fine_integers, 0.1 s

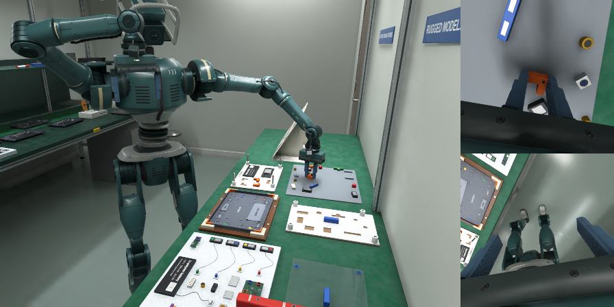R 392 -140 464, 0 0 -100, 0 -100 0, 110. L 317 650 27, 0 1 -100, -90 -43 0, 27. Base. Camera 1384 -361 616, -83 45 -32, 47 88 0
39242,-14034,46424,31415,1,-4,11000,31669,65021,2744,-26534,16688,69,2690,0,0,0

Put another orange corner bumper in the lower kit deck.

39216,-14056,46447,31417,0,1,11000,30902,63449,4444,-25935,17603,65,32,1,2,0
